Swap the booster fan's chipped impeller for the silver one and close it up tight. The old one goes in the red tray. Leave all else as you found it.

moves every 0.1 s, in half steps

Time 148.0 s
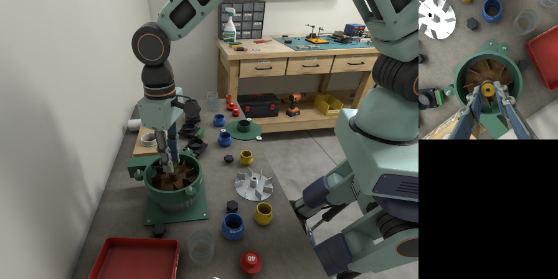C535 R474589359500600501472501404026e547471366

R503500499497394501500
R504500500497394501500
R504500500498392499500
R503500499500392500500
R500500500500394500500
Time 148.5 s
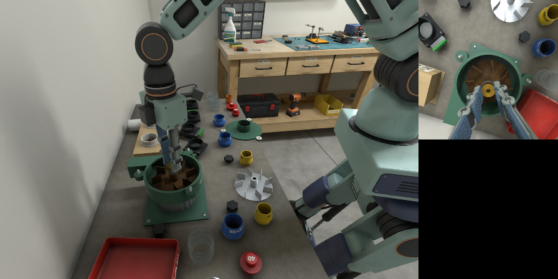C535 R474589359500600501574501433025e547471375

R501500498498394499500
R501500498498394499500
R501500498497394501500
R501500498497394501500
R501500498500392500500
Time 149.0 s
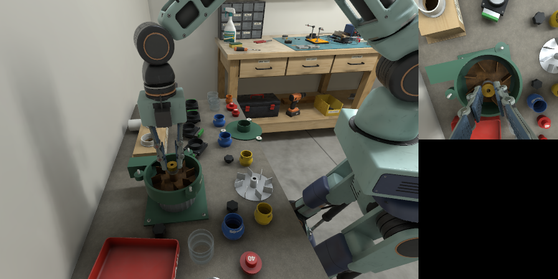C535 R474589359500600500596500527025e546474383

R503500499500394500500
R503500499497394501500
R503500499497394501500
R503500499498392499500
R503500499498392499500
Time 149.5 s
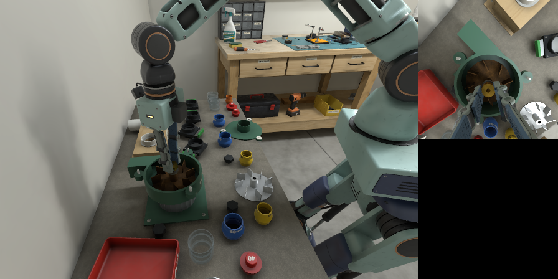C535 R474589359500600501537499593025e544478392

R503500499497392501500
R503500499497418501500
R503500499498460499500
hold
hold
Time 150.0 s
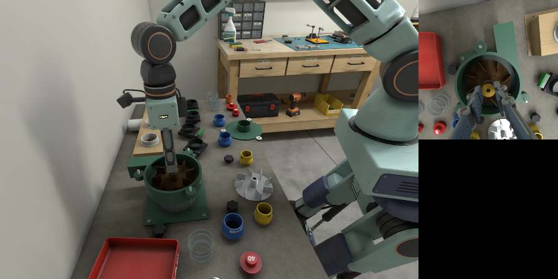C535 R474589359500600500479499598025e544480397

R503500499498502499512
hold
hold
hold
R499502502500508500500
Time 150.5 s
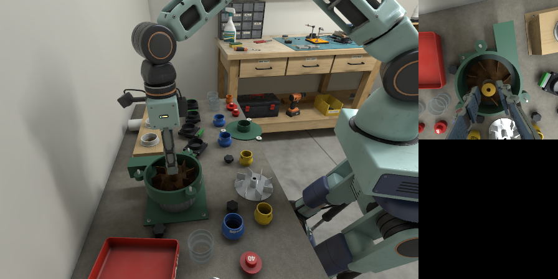C535 R474589359500600500480500598037e544480397

R500500500500546500500
R501500498501584498500e504488479
R502500501501604498500
R499500502501608498500
R500500500500606500500
